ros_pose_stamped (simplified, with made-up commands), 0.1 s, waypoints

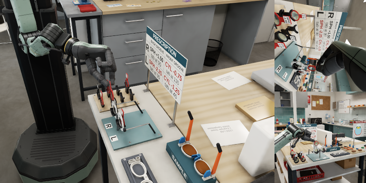R 590 370 1077, 82 29 -50, -21 96 20, 0, tips 20 47 148, 22 64 150, 8 53 78, -13 51 69. Base. Camera 1283 338 1518, -81 15 -57, 17 99 3
pose: {position: {x: 0.5900, y: 0.3702, z: 1.0766}, orientation: {x: -0.047, y: 0.866, z: 0.139, w: 0.479}}
gripper: {position: 0.0000}
thumb: {thumb_x: 0.0197, thumb_y: 0.0466, thumb_z: 0.1480}
index: {index_x: 0.0221, index_y: 0.0643, index_z: 0.1503}
middle: {middle_x: 0.0083, middle_y: 0.0532, middle_z: 0.0780}
ring: {ring_x: -0.0135, ring_y: 0.0506, ring_z: 0.0688}
base: {forward: 0.0000, left: 0.0000, turn_left: 0.000}

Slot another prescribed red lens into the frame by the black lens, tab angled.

pose: {position: {x: 0.5901, y: 0.3703, z: 1.0677}, orientation: {x: -0.049, y: 0.862, z: 0.139, w: 0.485}}
thumb: {thumb_x: 0.0206, thumb_y: 0.0520, thumb_z: 0.1463}
index: {index_x: 0.0229, index_y: 0.0591, index_z: 0.1487}
middle: {middle_x: 0.0083, middle_y: 0.0532, middle_z: 0.0779}
ring: {ring_x: -0.0134, ring_y: 0.0506, ring_z: 0.0688}
base: {forward: 0.0001, left: 0.0000, turn_left: 0.000}
